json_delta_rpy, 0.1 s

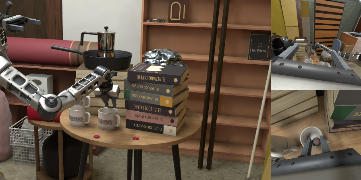R 564 -338 125, 46 29 -84, 56 -83 3, 28. L 326 -10 481, 41 -91 -7, -90 -39 -17, 110. Camera -440 -1627 652, 65 72 -27, 75 -66 3

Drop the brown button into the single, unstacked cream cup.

{"right": {"position": {"x": 0.9, "y": 6.7, "z": -3.7}, "rotation": {"roll": 0.1, "pitch": 0.4, "yaw": 0.1}, "grip": 0.00}, "left": {"position": {"x": 0.0, "y": 0.1, "z": 0.0}}}
